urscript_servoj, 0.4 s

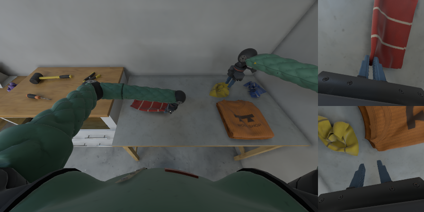R joints 74 70 -83 101 -97 83 -59, 738 -517 1021, 0 1 -100, -100 0 0, 32. L joints 66 17 -97 106 56 -103 165, 611 -58 859, 14 34 -93, 96 -29 4, 11. Torso joints 803. Base. Head 0 53. Camera 139 -6 1554, 60 0 -80, 0 -100 0
servoj([1.2961, 1.2204, -1.4433, 1.7630, -1.6898, 1.4528, -1.0301]) # right
rq_move(181) # right
servoj([1.1571, 0.3037, -1.6995, 1.8435, 0.9769, -1.7937, 2.8726]) # left
rq_move(230) # left
set_torso([0.803])
set_base([0.000, 0.000, 0.0000])
set_head([0.0001, 0.9191])

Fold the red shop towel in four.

servoj([1.1591, 0.3040, -1.6960, 1.8435, 0.9814, -1.7973, 2.8709]) # left
rq_move(242) # left
set_base([0.000, 0.000, -0.0002])
set_head([-0.0013, 0.9187])
